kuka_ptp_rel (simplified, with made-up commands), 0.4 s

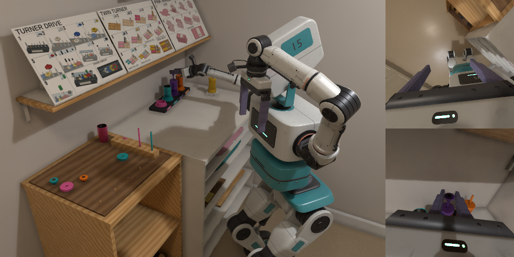R joints 105 119 -92 84 37 -35 -135, 274 -928 182, 48 -84 -25, -87 -49 0, 33. L joints 162 30 -107 92 -28 109 -116, 274 134 351, 0 0 -100, 0 -100 0, 128. Torso joints 247. Base. Camera 789 1044 876, -27 -83 -48, -95 31 0

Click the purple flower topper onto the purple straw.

R: PTP_REL {A1 2.17, A2 0.28, A3 -2.87, A4 -0.29, A5 -1.65, A6 0.96, A7 0.93}
R: GRIP(22.3)
L: PTP_REL {A1 -0.12, A2 -0.41, A3 0.00, A4 -0.20, A5 0.02, A6 -0.09, A7 0.05}
